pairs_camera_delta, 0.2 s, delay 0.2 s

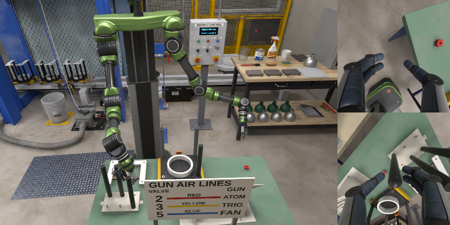R -208 349 1199, 1 82 57, -82 -31 47, 38, tips 0 -28 145, 12 27 147, -12 27 146. L 563 168 1721, 17 94 29, -42 34 -84, 43, tips 0 31 145, 12 -30 146, -12 -30 146. Base. Camera 1221, -2 -83 -56

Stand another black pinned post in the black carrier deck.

R: position x=+0 y=+0 z=+0 grip=-23 thumb thumb_x=+0 thumb_y=+11 thumb_z=+0 index index_x=+0 index_y=-12 index_z=+0 middle middle_x=+0 middle_y=-12 middle_z=+0 | L: position x=+0 y=+0 z=+0 grip=+1 thumb thumb_x=+0 thumb_y=+0 thumb_z=+0 index index_x=+0 index_y=+0 index_z=+0 middle middle_x=+0 middle_y=+0 middle_z=+0 | base forward=+0 left=+0 turn_left=+0.0
